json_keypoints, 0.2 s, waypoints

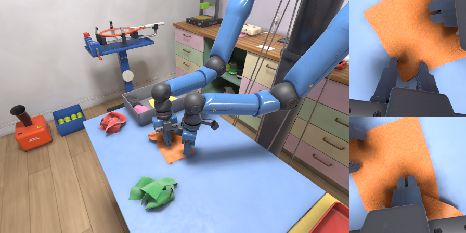R 568 -101 18, 7 25 -97, 96 -28 0, 2. L 526 -19 26, 6 -6 -100, -71 -71 0, 31. Base. Camera 850 402 607, -42 -66 -62, -83 56 -3
{"right": {"points": [559.3, -131.0, 133.5, 557.5, -98.4, 17.5, 578.8, -104.6, 17.6]}, "left": {"points": [517.9, -12.2, 145.9, 507.4, -37.4, 26.3, 543.6, -1.1, 26.5]}, "base": [0.0, 0.0, 0.000]}

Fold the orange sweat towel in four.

{"right": {"points": [559.3, -131.1, 129.4, 556.2, -98.1, 13.4, 579.6, -105.0, 13.4]}, "left": {"points": [515.1, -17.9, 143.4, 508.2, -37.9, 22.5, 544.3, -1.7, 25.3]}}
